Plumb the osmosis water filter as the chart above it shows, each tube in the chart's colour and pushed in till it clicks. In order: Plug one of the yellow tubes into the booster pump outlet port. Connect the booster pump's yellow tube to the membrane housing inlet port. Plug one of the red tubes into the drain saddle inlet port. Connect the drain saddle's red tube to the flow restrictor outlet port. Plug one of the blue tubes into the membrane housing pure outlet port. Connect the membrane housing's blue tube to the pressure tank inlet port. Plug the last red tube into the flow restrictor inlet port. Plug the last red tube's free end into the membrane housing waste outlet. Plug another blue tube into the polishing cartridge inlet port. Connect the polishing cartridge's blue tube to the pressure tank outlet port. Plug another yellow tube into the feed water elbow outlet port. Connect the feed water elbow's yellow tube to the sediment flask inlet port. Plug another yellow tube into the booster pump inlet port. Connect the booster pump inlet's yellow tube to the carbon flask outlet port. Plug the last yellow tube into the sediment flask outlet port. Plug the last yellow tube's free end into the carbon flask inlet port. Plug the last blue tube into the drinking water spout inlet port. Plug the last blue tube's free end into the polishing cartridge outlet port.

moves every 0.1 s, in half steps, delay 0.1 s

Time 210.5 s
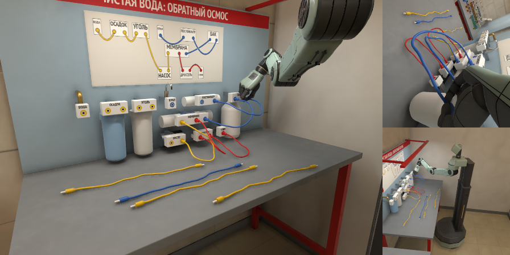C514 R580539574489587548417518447000t523544627i526565630m508553577r486551567e595502485

R494500503t503523487i504479486r500501501
R498502499t502513494i502489493m500500504r500499505
Rt500499499i499504499m499501508r500498510
R498500499t499494501i498510501m499501509r500498507
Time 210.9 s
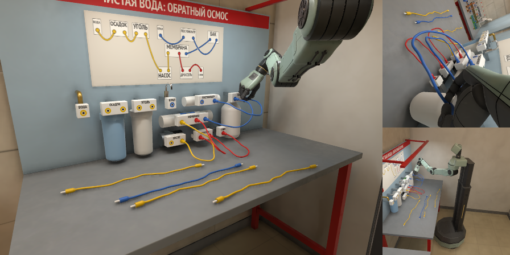C514 R580540574489587548417518447000t523544627i525565630m508553577r486551569e595503485

Rt500493502i498511501m500500507r500499505
Rt499493502i498509501m500500503r500500504
R498502499t500497501i500502500m500500502r501500505
R497502496t500500499m500500502r501500506
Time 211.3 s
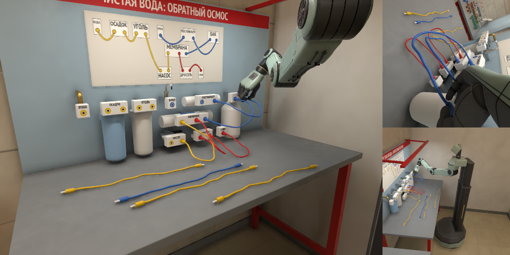C514 R580539574489587548417518447008t522537629i523576631m508554587r486548577e596503485

Rt500501500
Ri500499500m500499501
Rm500499501
Ri500499500
Rr499500499
Rt500504500i500495500r499500498
Rr500500497
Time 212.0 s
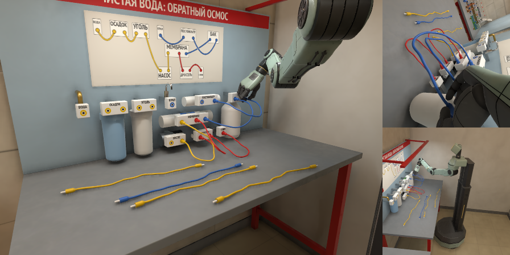C514 R580540574488587548417518447007t522537629i524575630m508552589r487548582e596504484

Ri500495500r500500498
Rt500503500i501495500
Rt500498499i501495500
Ri501495500
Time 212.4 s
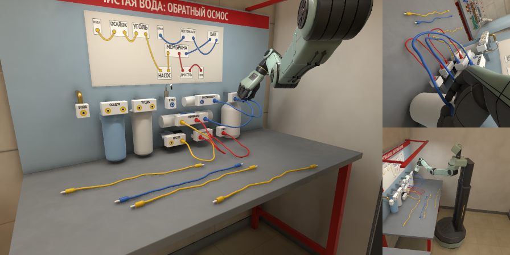C514 R580540574489587548417518447000t522541629i525568631m508552589r486548580e595504484

Rt500503498i500498498
Rt501511496i501492495m500500497r500501497
Rt502515494i502489493m500500496r500500496
Rt502517492i503486491
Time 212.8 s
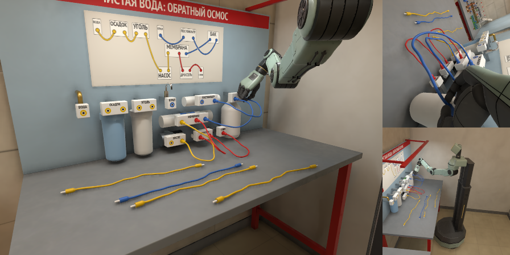C514 R580540574489587548417518447000t522542628i525566630m508552589r486548579e595504484

R497496501t503519491i504483490m500500496r500500497
R496494503m500500496r500500497
R494494506t503520489i504482488m500500496r500500497
R491494513t504523487i505479486m500500496r500501497
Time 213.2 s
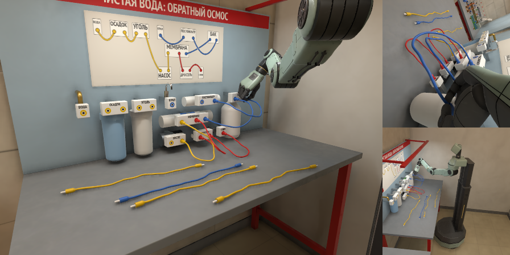C514 R580540574489587547417518447000t522543628i525565630m508553583r486549574e595503484

R487494520t504525485i505477484m500500496r500501497
R482494524t504525485i505477484r500501497
R476492532m500501497r500501497
R470492538
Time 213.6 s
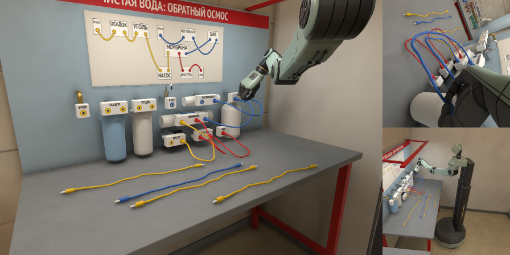C514 R580540574489588547417518447000t522544627i526565629m508553579r486550571e595500486

R469492540
Rm500501499r500502498
R477494526
R486496508
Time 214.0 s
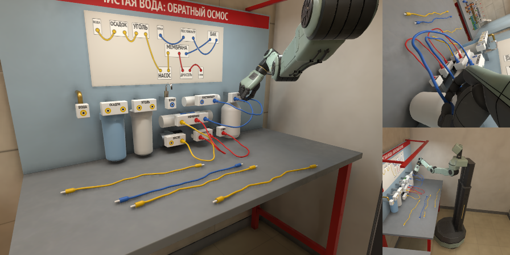C514 R580539575488587547417518447000t523545627i526565629m508554576r486551568e595498486

R492498502
R492498502
R494498503
hold
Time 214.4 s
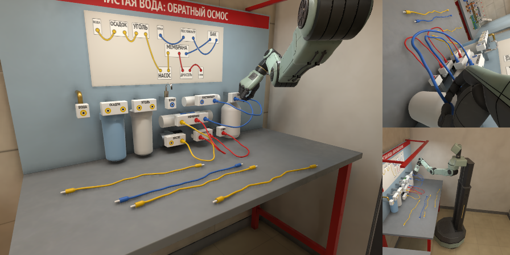C514 R580539575488587548417518447000t523545627i525565630m508555576r486552566e595502485

Rt504525484i505476483r500500501
R495500502t503521488i504481487m500499501r500499502
R498502499t501508496i501494495m500499506r500499504
Rt500494501i499508500m500498511r500499508
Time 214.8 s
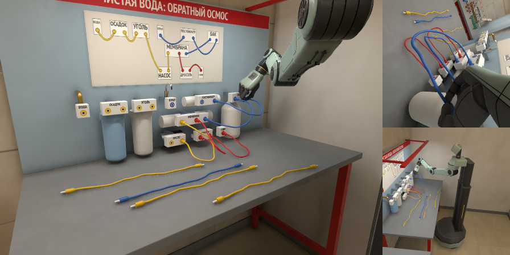C514 R580539575488587548417518447000t522545628i525565630m508554576r486551567e595502485

R498502499t500490502i498512500m500499511r500498508
R500490487498502499500t500489502i498512500r501499508
R506472469499504502500t500494501i499506501
R499470452495512513500t500499500m500500501r500500506
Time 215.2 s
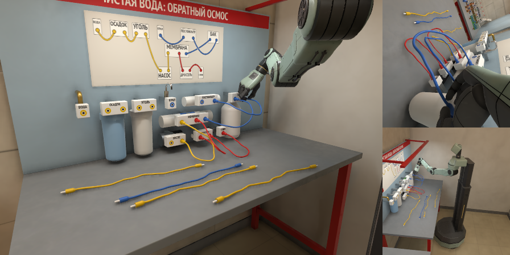C514 R580538574488587548417518448009t522536629i524576630m508552588r486549575e596503484

R485482440489524528500t500501499i500499500r500500503
R470492425482528538500i500499500
R458494413477528542500
R445494404471526541500
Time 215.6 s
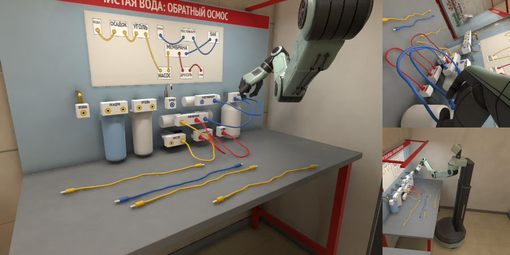C514 R576533558478588543407494463011t522535628i523578630m508552589r487549580e599525473

R436494397466522538500
R432496395463518534500
R427496396460514531500
R420498400457512524500
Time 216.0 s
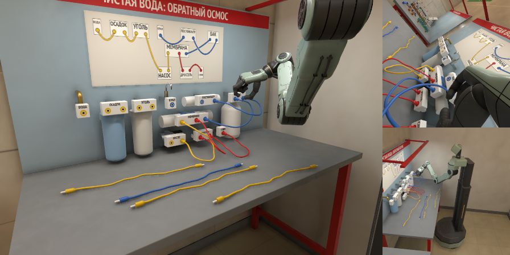C514 R563532538463588529407467482011t522535628i523578631m508552589r487549580e596538462

R415500406455510521500
R408500409452510517500
R404502413449512513500
R400504420449512511500
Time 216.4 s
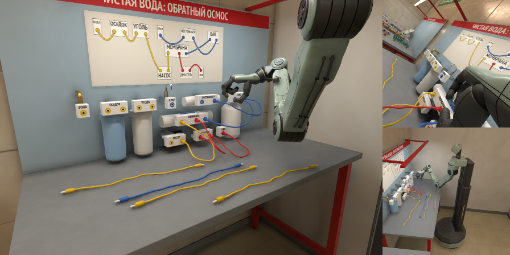C514 R544532516451587504413451505011t522535628i523577631m508552589r487549580e589550450

R395508425446512507500
R390512433446512503500
R387516441448514499500
R384522446451516494500
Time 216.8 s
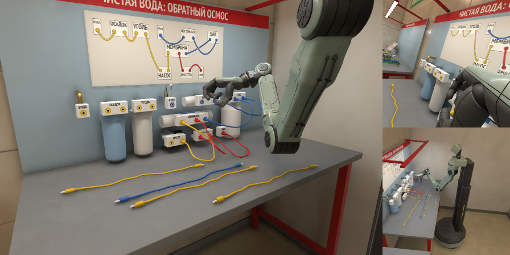C514 R521533498447581475417455533011t522535628i523577631m508552589r487549580e579557440

R381528451453518490500
R381534456457520488500
R382540458462522486500
R381544460467522485500
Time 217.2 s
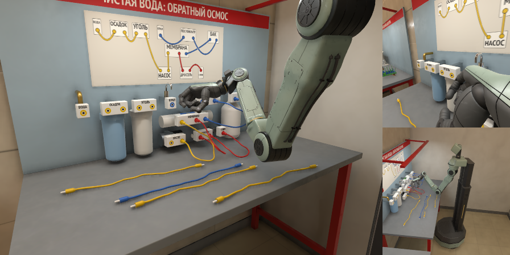C514 R492540484448571453421481559011t522535628i523577631m508552589r487549580e566560431

R383550459473522483500
R386554458478522481500
R388556455484522480500
R390558451491522479500
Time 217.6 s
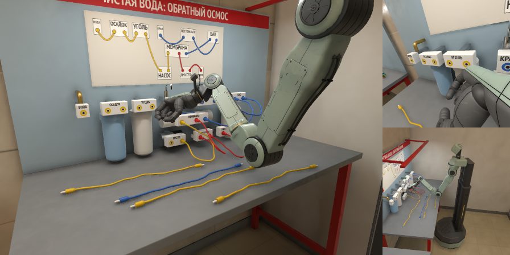C514 R469549476449568447429503571011t522535628i523577631m508552589r487549580e558561426

R393560446495522479500
R396560441502520480500
R398558436506518481500
R402556429512516482500
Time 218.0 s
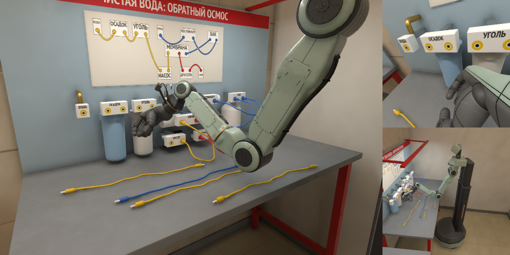C514 R443564463453574451444518581011t522535628i523577631m508552589r487549580e546560417

R404554421519514483500
R412546418521512486500
R425538420523508492500
R437540427523506495500
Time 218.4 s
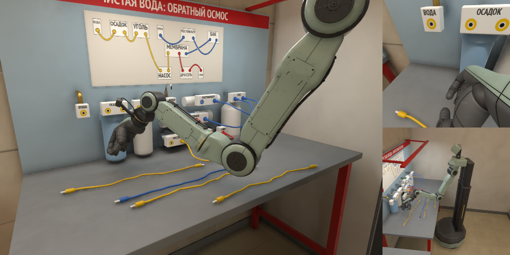C514 R425574448458583464453515587011t522535628i523577631m508552589r487549580e538559410

R449546436520504497500
R467550452514500499500
R484554475
R496544491504500500500
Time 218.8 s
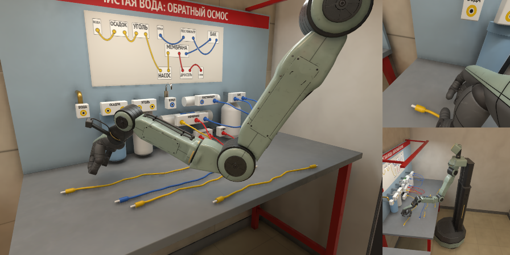C514 R414584435460589477456504590011t522535628i523577631m508552589r487549580e534559402

R501520498
hold
hold
R500500500
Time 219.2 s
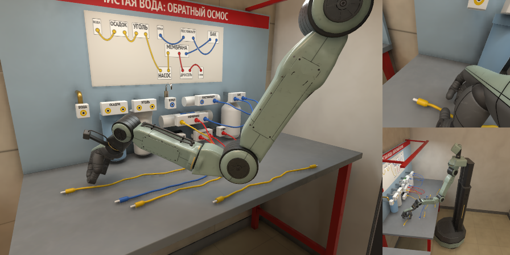C514 R414590434460589479456502590011t522535628i523577631m508552589r487549580e535559401

R487504495
R460512485499498502500
R446520478
R447524476499498502500
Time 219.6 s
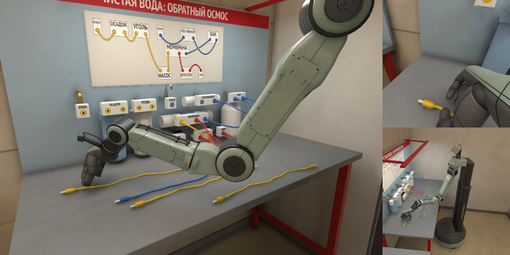C514 R408592432460589478455502589011t522535628i523577631m508552589r487549580e532558401

R459528480t500503500i500496500
R476532489499498502500t500504500i501495500
R489528494i501495500
Rt500503500i501495500
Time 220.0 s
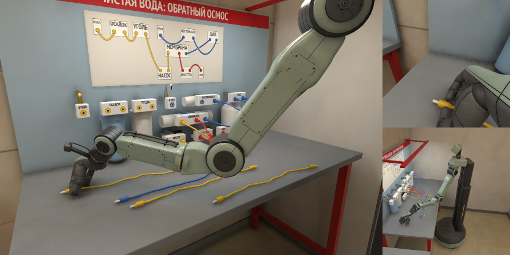C514 R400598428459588477454502589006t522538628i524574631m508552589r487549580e526554400

Ri500496500
Ri500495500
Rt500500499i500497499r500500499
Rt500505497i501493496m500500497r500500497
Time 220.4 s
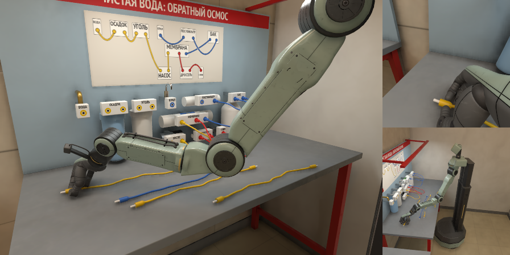C514 R400599428459588477454502589002t522539628i524570631m508552589r487549580e526554400

Rt501511495i502489494m500500496r500500496
R501496498496500503500t501512495i502489494
R500480500492500511500t501512496i502489495m500500496r500500497
R504460493489500521500t501508497i501492497m500500496r500500497
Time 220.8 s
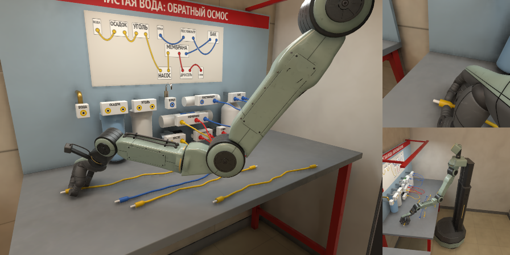C514 R400598428457587475454503589001t522540627i525568629m508552585r487549576e526554400

R512446477486500526500t501504499i501495499m500500496r500500497
R522448451486500522500t501505498i501494497m500500496r500500497
R534464425491498513500t501507497i501493496m500500496r500501497
R545478409t502508496i502491495r500501497
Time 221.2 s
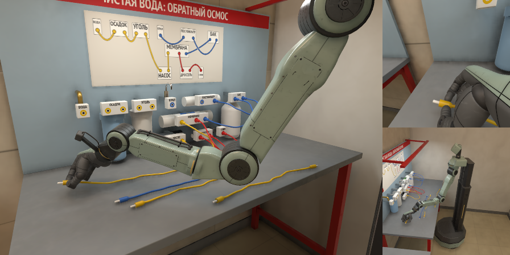C514 R404586417443575467453504588001t522540628i524568630m508553579r487549572e537561397

R554484402t502510496i502490495m500501497r500501497
R560480407496504500500t502511495i502489494r499501497
R561470422487512500500t502512495i502488494m500501498
R539464458476524498500r500502499
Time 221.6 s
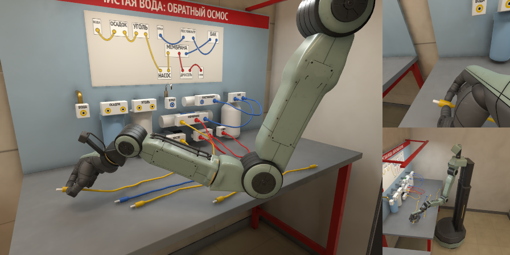C514 R415582400442574467456505589001t522540628i525568630m508553576r486551568e546565391

R502462508466536495500
R474460547460542494500i502489493
R464462567460544494500
R464458574463546493500
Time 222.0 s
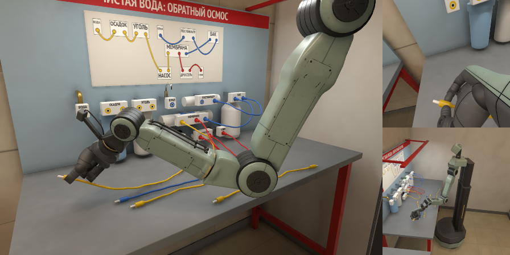C514 R415573403433566466482530594001t522540628i525567630m508554576r487552568e543563391

R470452577463548493500
R476448578463548493500
R482446579464548494500
R488442580464548494500
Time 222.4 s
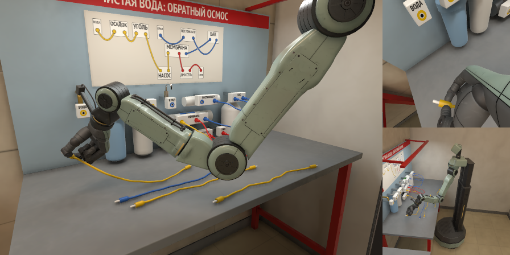C514 R408561423424559475521559578001t522540628i525567630m508554576r487552568e522552399

R494438581467550493500
R500434580469550494500
R504436575472546494500
R503442574476540494500
